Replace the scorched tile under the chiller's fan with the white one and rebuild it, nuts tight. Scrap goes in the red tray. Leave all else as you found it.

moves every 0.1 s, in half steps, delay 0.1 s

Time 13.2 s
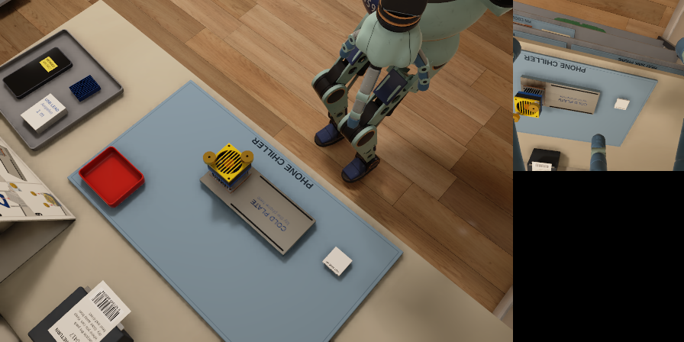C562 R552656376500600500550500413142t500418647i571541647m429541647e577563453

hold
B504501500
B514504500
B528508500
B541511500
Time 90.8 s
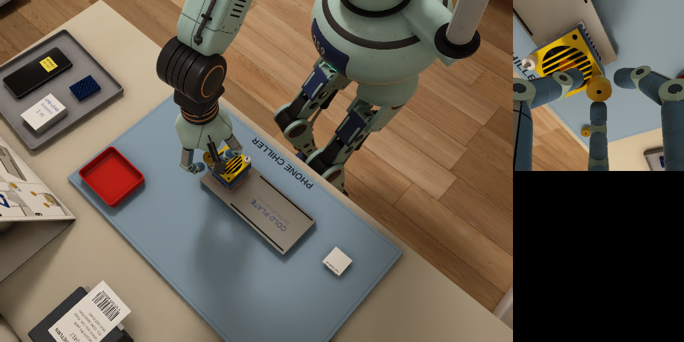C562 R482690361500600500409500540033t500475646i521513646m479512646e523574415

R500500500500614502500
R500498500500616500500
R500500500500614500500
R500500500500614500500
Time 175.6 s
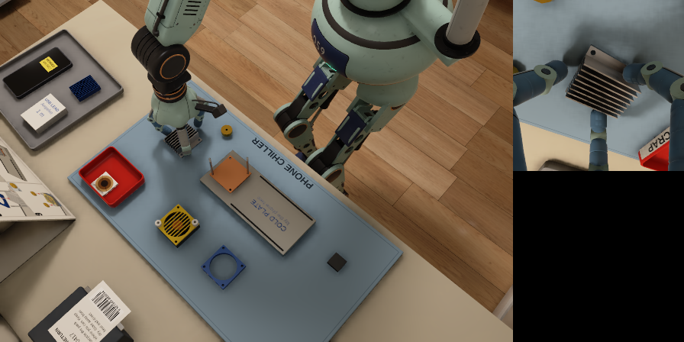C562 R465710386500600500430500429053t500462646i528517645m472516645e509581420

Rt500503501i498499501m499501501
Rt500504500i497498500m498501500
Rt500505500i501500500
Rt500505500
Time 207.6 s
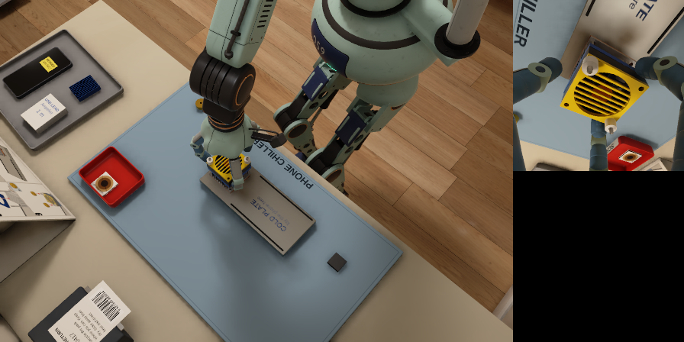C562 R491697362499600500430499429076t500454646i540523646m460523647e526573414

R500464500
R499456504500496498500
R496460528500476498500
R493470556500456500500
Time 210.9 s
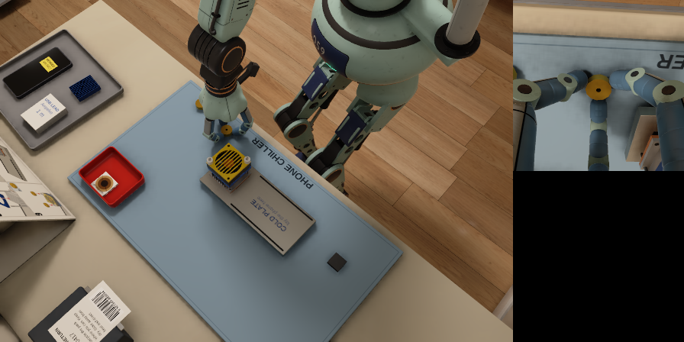C562 R487712390500600500532500405022t500481646i517510647m483510646e517574420

Rt500501499i498499499m502499499
Rt500505497i493496496m507496496
Rt500509495i488493493m512493493
Rt500511495i486492492m513492493
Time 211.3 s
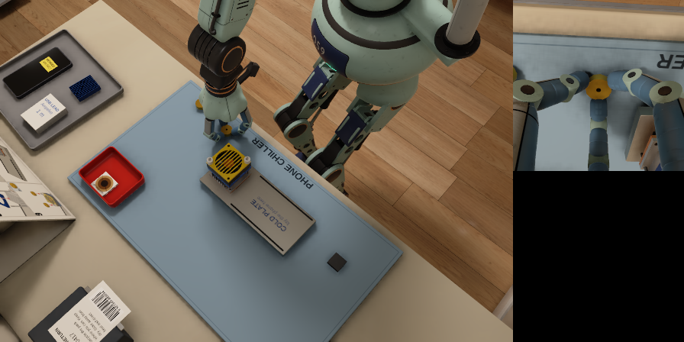C562 R487712390500600500532500405019t500482646i515509646m485509646e517574420

R500498500
R500488500m512494494
R500474500
R500456500500496500500i487492493
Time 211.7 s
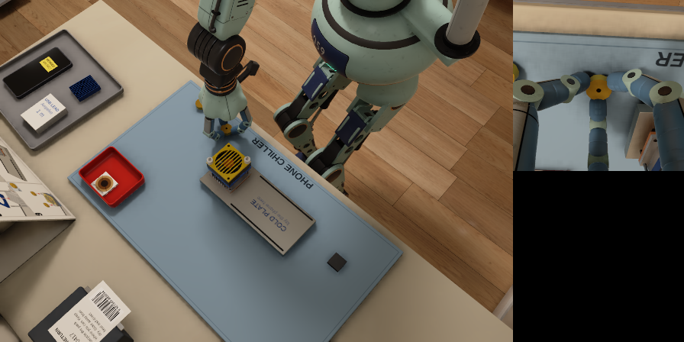C562 R487710390500600500532500405018t500483646i515509646m485508646e519572421

R498440498500484500500
R500426492502448500500
R498420483502412500500
R496420472500396500500
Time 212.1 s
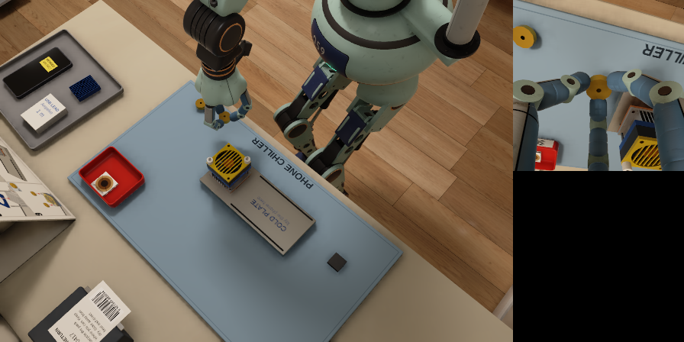C562 R487694388499600500565500424018t500483646i515509646m485508646e527565427

R493430459500394498500
R489456440500394498500
R485482423500394500500
R486496417500396500500
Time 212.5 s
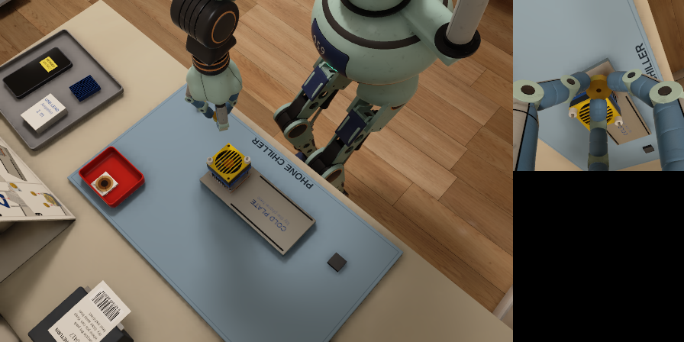C562 R485684376500600500600500495018t500483646i515509646m485508646e528565425

R487500421500402500500
R490502436500420500500
R494502455498442500500
R495500476498468502500
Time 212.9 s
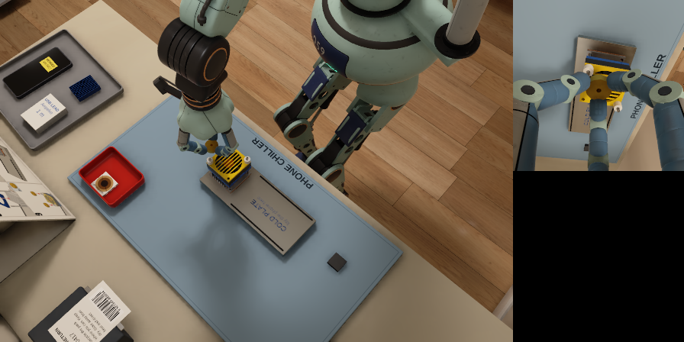C562 R483684362500600501584499554018t500483646i515509646m485508646e525571417

hold
hold
hold
R498508502500486500500
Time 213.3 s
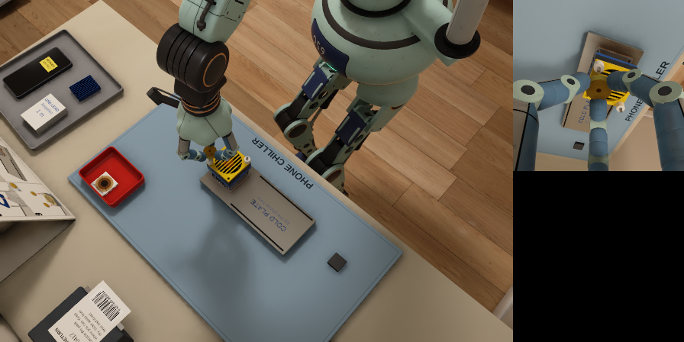C562 R482684361500600500582500557018t500483646i515509646m485508646e525571417

R493516503500474500500
R493518503500480500500
R498516502500492500500
R500514500
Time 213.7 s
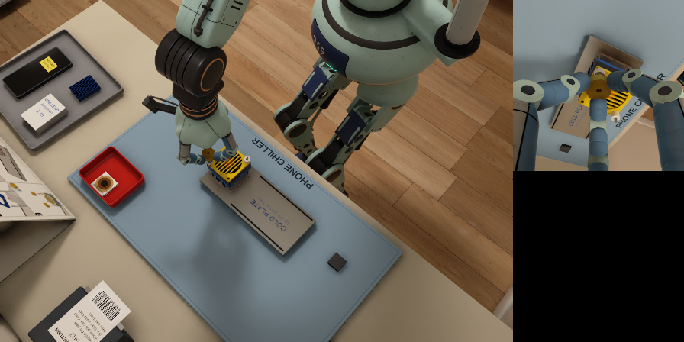C562 R481687361500600500574500567018t500483646i515509646m485508646e524572416

R500512500
R500510500
R500508500
R500504500
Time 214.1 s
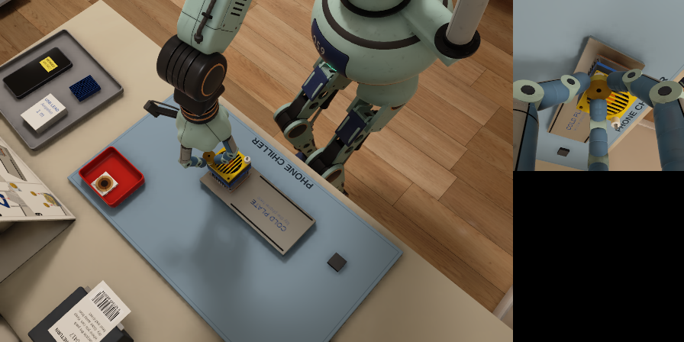C562 R482690361500600500574500567018t500483646i515509646m485508646e523573415

Rt500509497i487491493m513495494
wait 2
R500502500500546500500t500510495i486491492m514494493
R500502500500592500500t500511495i485490491m515493492
R500502500500610500500i484491491
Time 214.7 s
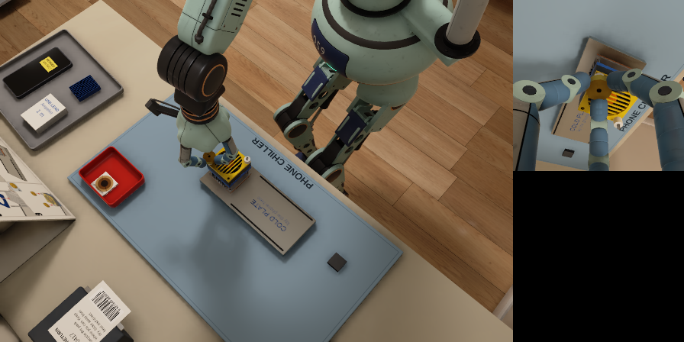C562 R482690361500600500588500548018t500483646i516508646m486509646e523573415

R500502502500610500500m514492492
R500502502500612500500
R500502500500612500500
R500502500500610500500
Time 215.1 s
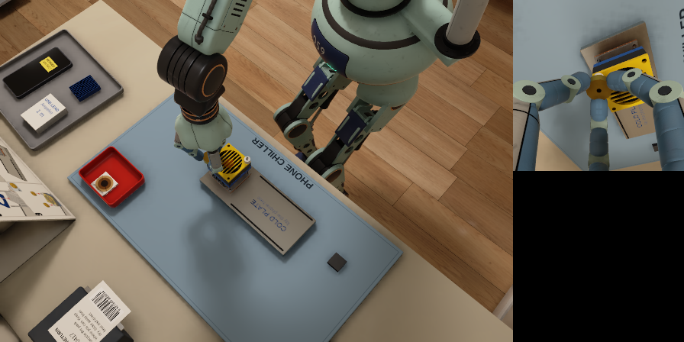C562 R481690361500600500594500466018t500483646i515508646m486509646e523573415

R500502500498610500500
R502502500498610500500
R502502500500612500500
R502502500500612498500
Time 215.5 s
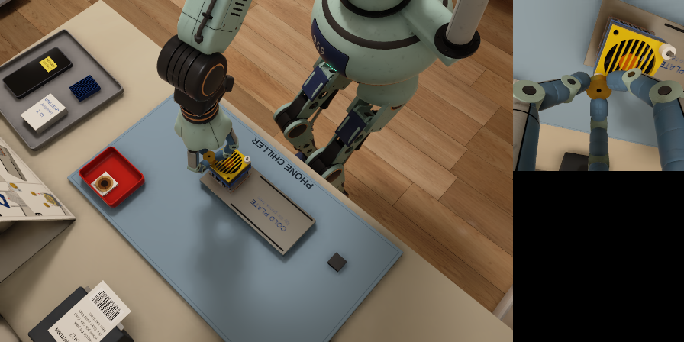C562 R481690361499600500537500407018t500483646i515508646m486509646e523573415

R502502500500610498500
R502502500500612500500
R502502498500612500500
R500502498498610500500
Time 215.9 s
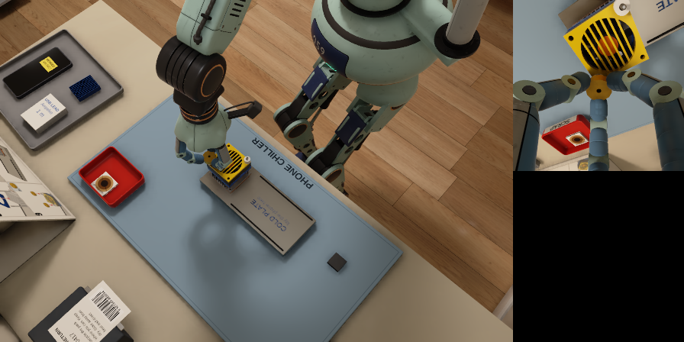C562 R481690361500600500455500410018t500483646i515508646m486509646e523573415

R500502498500612500500
R500502498500610500500
R500502498500610500500
R500502498500610500500
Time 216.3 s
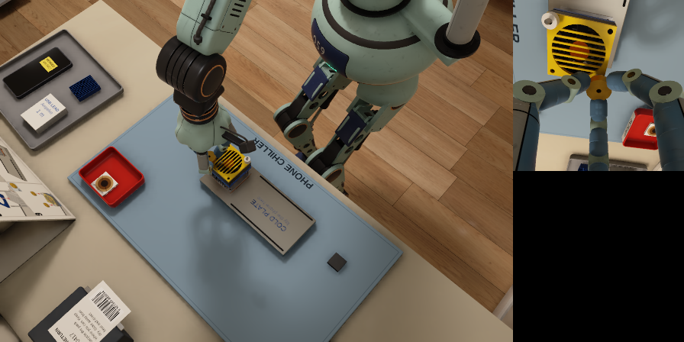C562 R481690361500600500403500474018t500483646i515508646m486509646e523574415

R500502498500612500500
R500502498500610502500
R500502498500610502500
R498502498498612500500
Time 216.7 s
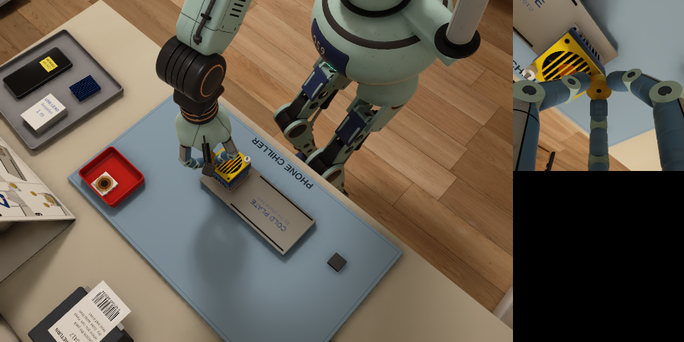C562 R482690361500600500411500546018t500483646i515508646m486509646e523573415

R498502498498612500500
R498502498500610500500
R498502498500610500500
R498502500500610500500
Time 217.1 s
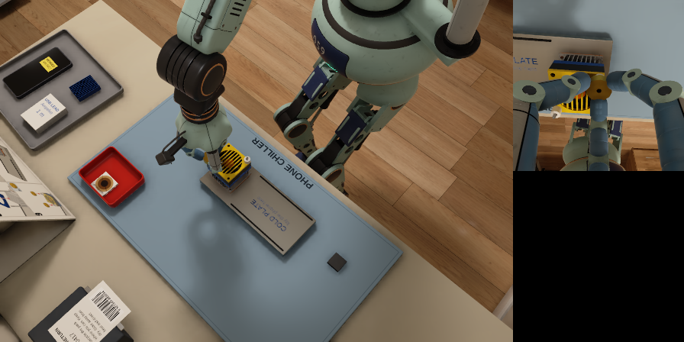C562 R482690361500600500486500599018t500483646i515508646m486509646e523573415

R498502500500604500500
R498502500500566500500
hold
hold
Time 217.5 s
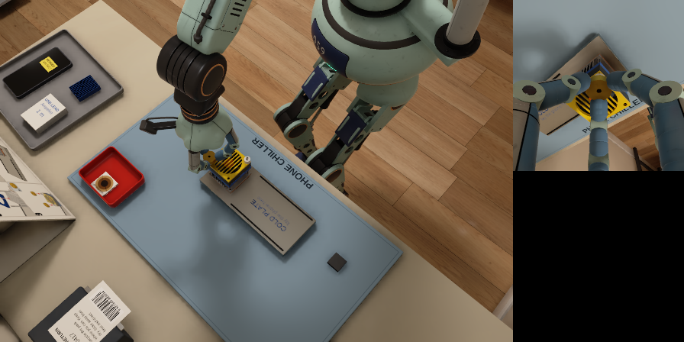C562 R482690361500600500544500590018t500483646i515508646m486509646e523573415

Rt500512494i484492491m514492493
Rt500509496i487494494m511494495
R500500500t500503498i496498498m504498498
R500500500500492500500t500499500i501500500m499501500
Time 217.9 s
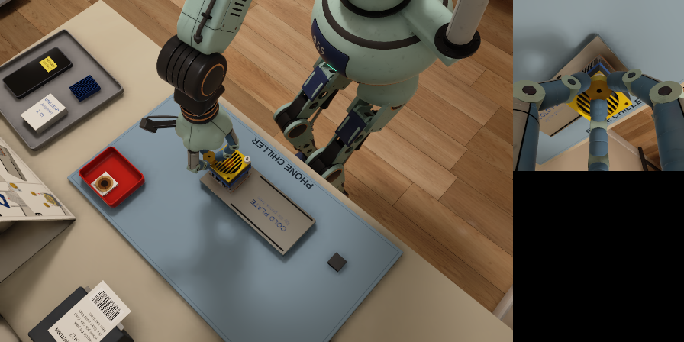C562 R482690361500600500545500589018t500483646i515509646m485509646e523573415

R500500500500452500500t500497500i503501500m498502500
R498500500500410500500t500495500i504502500m496502500
R498500500500392500500
R500500500500390500500m498501500
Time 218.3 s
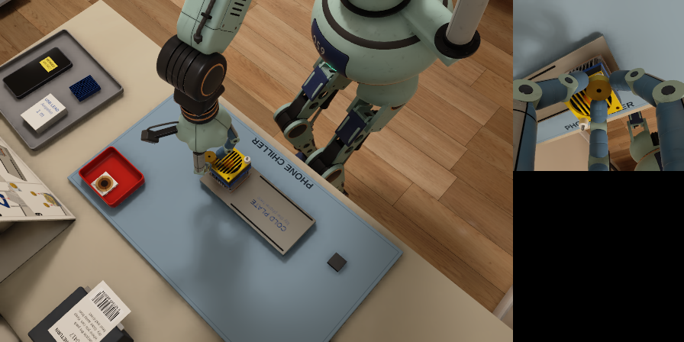C562 R481690361500600500500500600026t500479646i518511646m482510646e523573415

R500500500500390500500t500498500i502501500m498501500
R500500500500390500500
R500500500500388500500
R500498500500388500500
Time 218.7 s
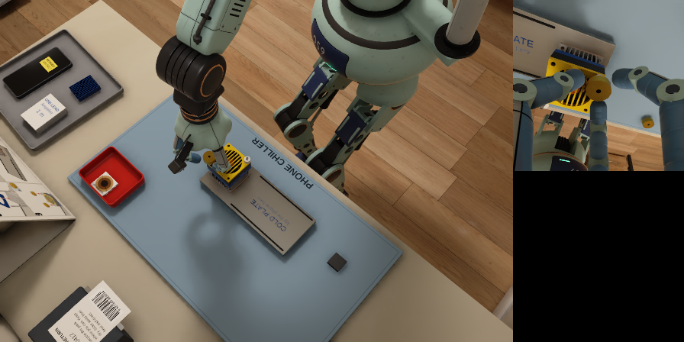C562 R481690361500600500425500567031t500476646i521512646m480511646e523573415

R500498500500390500500m499501500
R500500500500390500500
R500502500500390500500
R500500500500388500500
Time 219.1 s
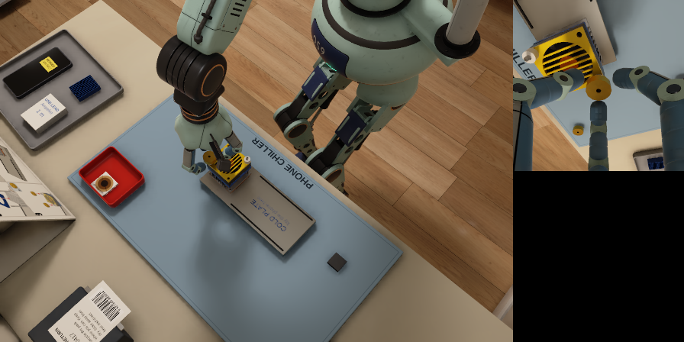C562 R481690361500600500401500489032t500476646i521512646m479512646e523573415

R500500500500390500500
R500500500500390500500
R500500500500390500500
R500500500500388500500
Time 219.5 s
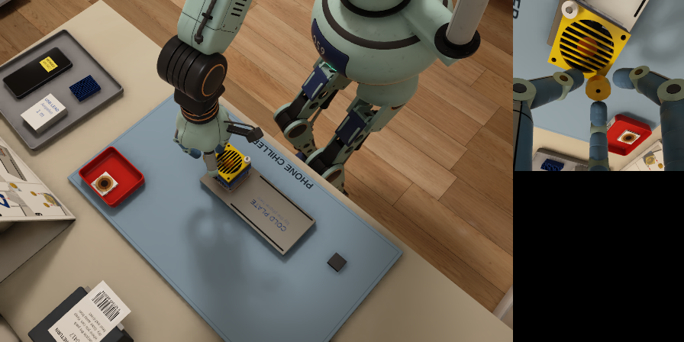C562 R481690361500600500443500418032t500476646i521512646m479512646e523573415

R500500500500390500500
R500500500500390500500
R500500500502390500500
R500500500502388500500
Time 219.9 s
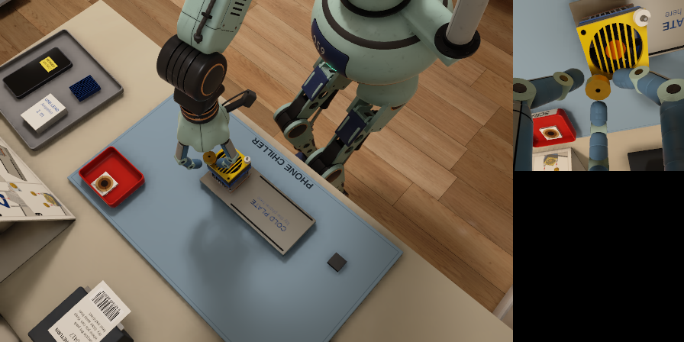C562 R481690361500600500523500403032t500476646i521512646m479512646e523573415

R500500500500388500500
R500500500500388500500
R500500500500390500500
R500500500500390500500
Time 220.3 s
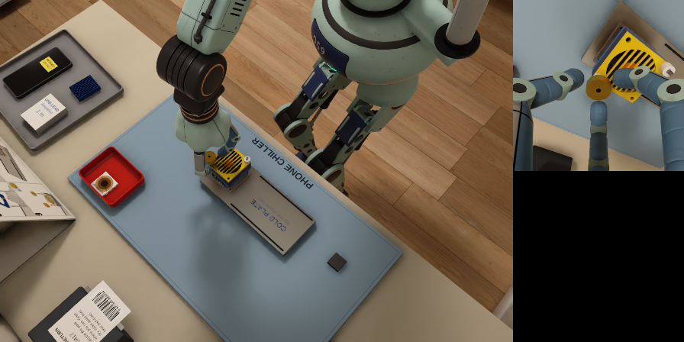C562 R481690361500600500589500454032t500476646i521512646m479512646e523573415

R500500500500390500500
R500500500500390500500
R500500500500390500500
R500500500500396500500
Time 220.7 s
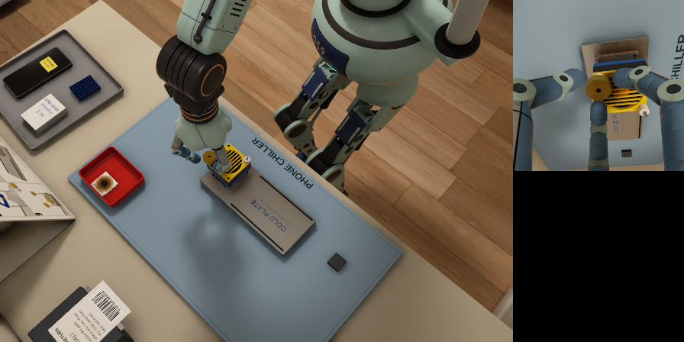C562 R481690361500600500594500535032t500476646i521512646m479512646e523573415

R500500500500436500500
R500500500500478500500
hold
hold
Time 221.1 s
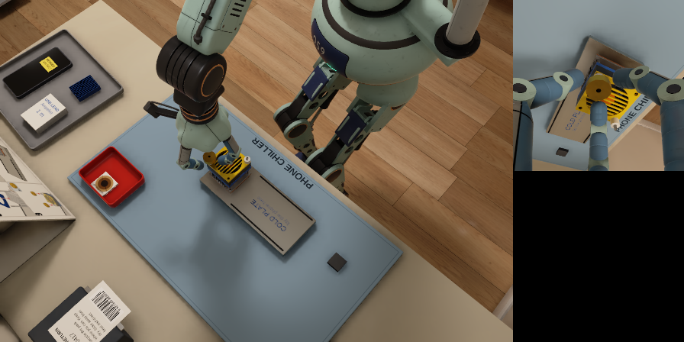C562 R481690361500600500573500568032t500476646i521512646m479512646e523573415

Rt500504500i496498500m503498500
hold
hold
R500500500500510500500t500504500i496498500m503498500
R500500500500548500500i496498500m503498500
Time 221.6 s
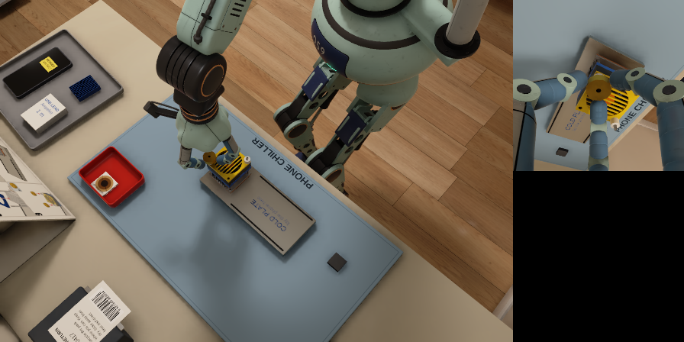C562 R481690361500600500574500567025t500480646i517510646m482511646e523573415

R500500500500588500500t500504500i501500500m503498500
R500500500500608500500t500499501i501500500m503498501
R500500500500612500500t500504498i494497497m505497497
R500500500500612500500t500509495i487493494m510494494
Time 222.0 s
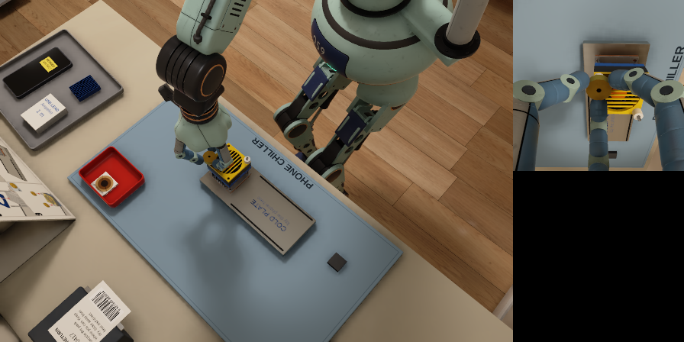C562 R481690361500600500600500508022t500481647i518510647m484509647e523573415

R500500500500612500500t500514493i482490491m514491491
R500500500500610500500t500512494
R500498498500612500500i484492492
R500498498500610500500i484493492
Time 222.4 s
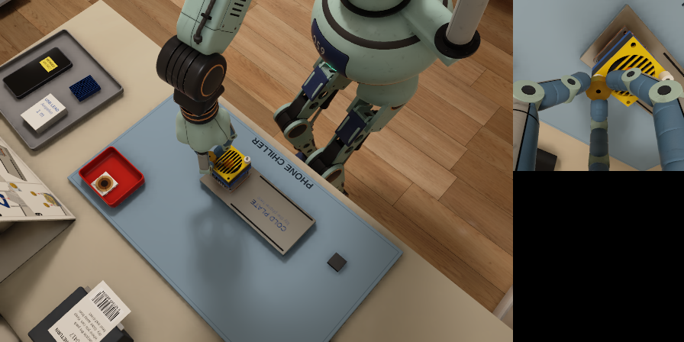C562 R481690361500600500572500430018t500483646i516507646m485509646e523573415

R500500500500612500500m513491492
R500498500500610500500
R500498500500612500500
R498498500500612500500
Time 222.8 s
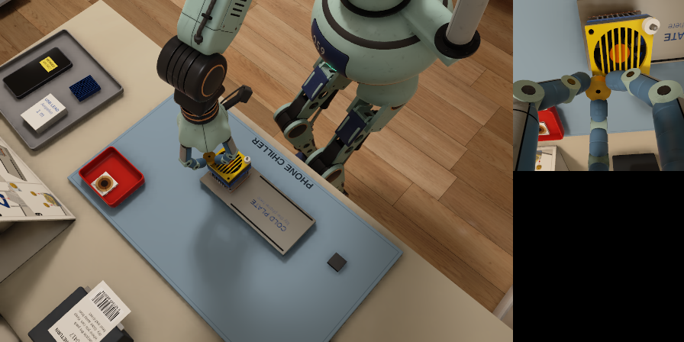C562 R482690361500600500495500400018t500483646i515507646m485509646e523573415

R500498500500610500500
R500500500500610500500
R500500500500612500500m513490492
R500500500500612500500
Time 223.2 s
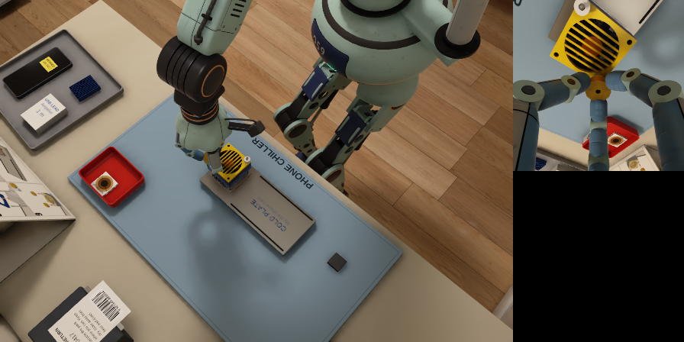C562 R482690361500600500422500438018t500483646i515507646m485509646e523573415

R500500500500610500500
R500500500500612500500
R500500500500610500500
R500500500500610500500
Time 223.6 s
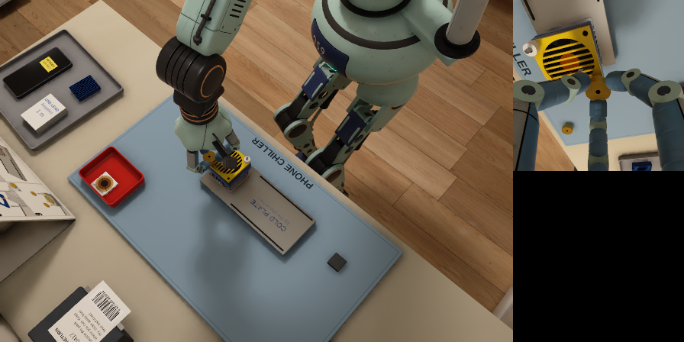C562 R481690361500600500402500518018t500483646i515508646m485509646e523574415

R500500500500610500500
R500500500500610500500
R502500500500612500500
R502498500500612500500
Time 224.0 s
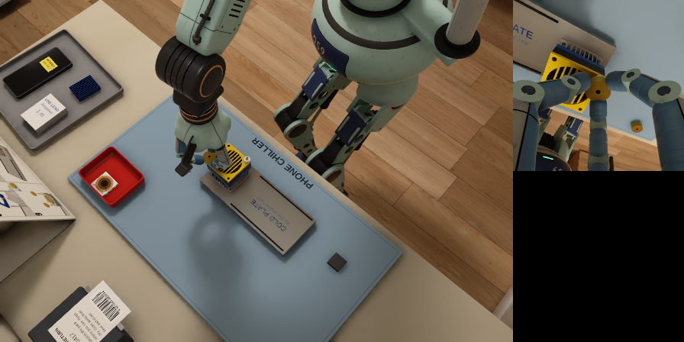C562 R481690361500600500448500585018t500483646i515508646m485509646e523574415

R502498500500612500500
R502500500500612500500
R500500498500602500500
R500498498500562500500i485493492m513489492
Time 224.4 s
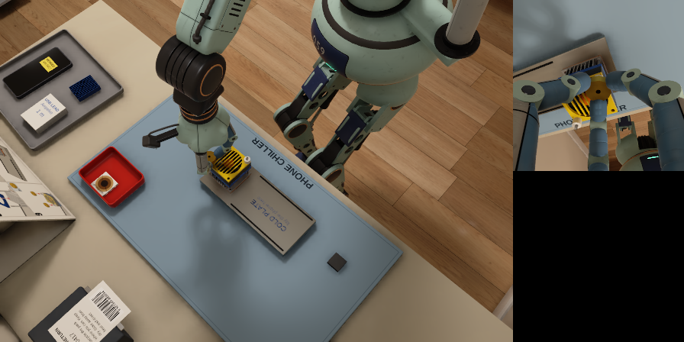C562 R481690361500600500529500596018t500483646i515508646m485509646e523573415

R502498498500522500500
hold
hold
Rt500509496i488495494m510492494
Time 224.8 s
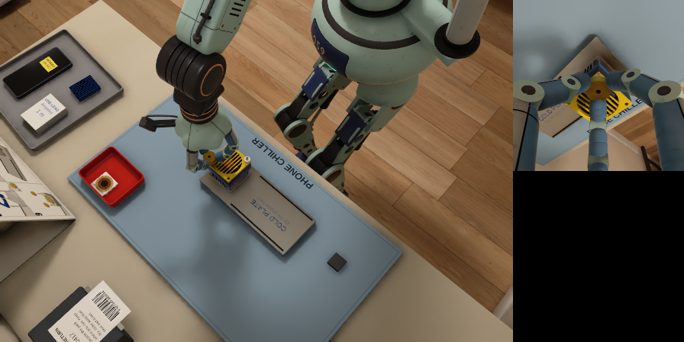C562 R481690361500600500547500588018t500483646i515508646m485508646e523573415

R500500498500490500500t500503499i496498499m503497499
R500500498500450500500t500499500i501500500m499501500
R502500498500410500500t500497500i503501500m497501500
R502500500500392500500t500496500i504501500m497502500
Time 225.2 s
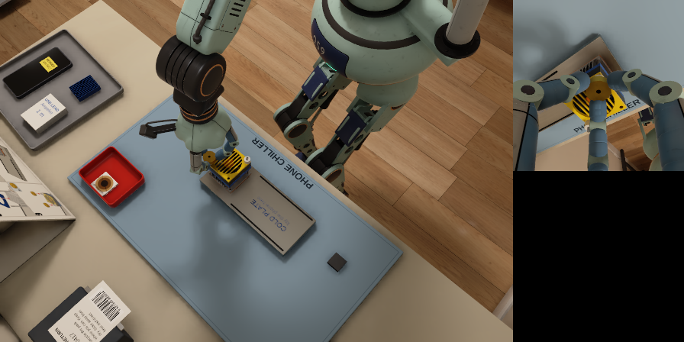C562 R481690361500600500513500599022t500481646i517509647m483509646e523573415

R500500500500388500500m497502500
R500500500500390500500
R500500500500390500500t500498500i502502500
R500500500500390500500m499501500
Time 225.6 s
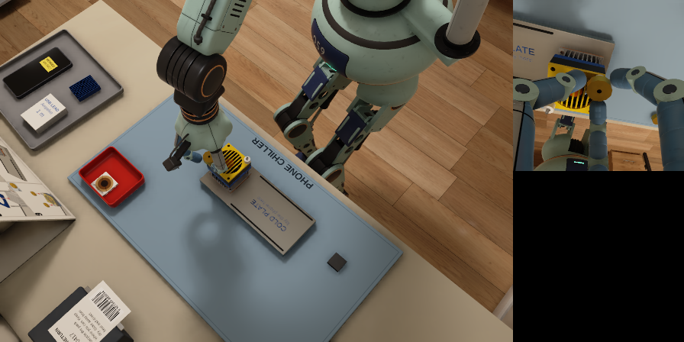C562 R482690361500600500434500575029t500478646i520510647m480511646e523573415

R500500500500390500500t500498500
R500500500500388500500i501501500
R500500500500390500500
R500500500500388500500
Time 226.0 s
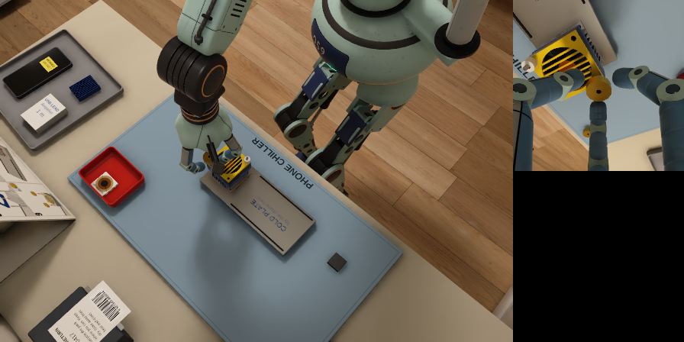C562 R482690361500600500400500501032t500476646i521512647m480511646e523573415

R500500500500388500500
R500500500500388500500
R500500500500388500500
R500500500500388500500
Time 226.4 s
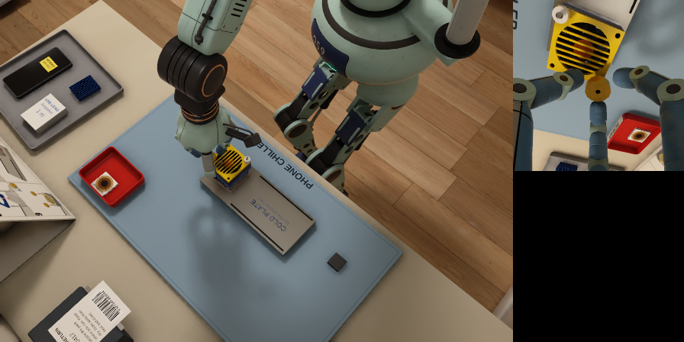C562 R482690361500600500434500425032t500476646i521512647m479512646e523573415

R500500500500388500500
R500500500502388500500
R500500500502390500500
R500500500500390500500
